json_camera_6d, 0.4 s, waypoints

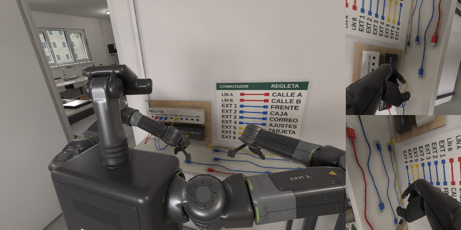R 393 179 790, 65 69 32, -6 -38 92, 13, tips 15 27 124, 15 66 125, 6 43 75, -10 40 66, -22 39 60. L 33 189 922, -27 63 73, -77 32 -56, 13, tips 15 -27 125, 15 -67 125, 6 -44 74, -10 -40 66, -21 -39 59. Base. Camera 1456, -10 -93 -36
{"right": {"position": [0.393, 0.179, 0.790], "rotation": [-0.756, 0.623, 0.200, -0.064, -0.375, 0.925], "gripper": 0.013, "thumb": [0.015, 0.027, 0.124], "index": [0.015, 0.066, 0.125], "middle": [0.006, 0.043, 0.075], "ring": [-0.010, 0.040, 0.066], "little": [-0.022, 0.039, 0.060]}, "left": {"position": [0.033, 0.189, 0.922], "rotation": [0.578, 0.714, -0.395, -0.769, 0.315, -0.556], "gripper": 0.013, "thumb": [0.015, -0.027, 0.125], "index": [0.015, -0.067, 0.125], "middle": [0.006, -0.044, 0.074], "ring": [-0.010, -0.040, 0.066], "little": [-0.021, -0.039, 0.059]}, "base": [0.000, 0.000, 0.000]}

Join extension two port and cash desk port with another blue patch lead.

{"right": {"position": [0.435, 0.228, 0.812], "rotation": [-0.733, 0.476, 0.486, 0.331, -0.374, 0.866], "gripper": 0.013, "thumb": [0.015, 0.027, 0.124], "index": [0.015, 0.067, 0.125], "middle": [0.006, 0.043, 0.074], "ring": [-0.010, 0.040, 0.066], "little": [-0.021, 0.039, 0.060]}, "left": {"position": [0.085, 0.217, 0.948], "rotation": [0.792, 0.580, -0.191, -0.464, 0.368, -0.806], "gripper": 0.013, "thumb": [0.015, -0.027, 0.125], "index": [0.015, -0.067, 0.125], "middle": [0.006, -0.044, 0.074], "ring": [-0.010, -0.040, 0.066], "little": [-0.021, -0.039, 0.059]}, "base": [0.000, 0.000, 0.000]}
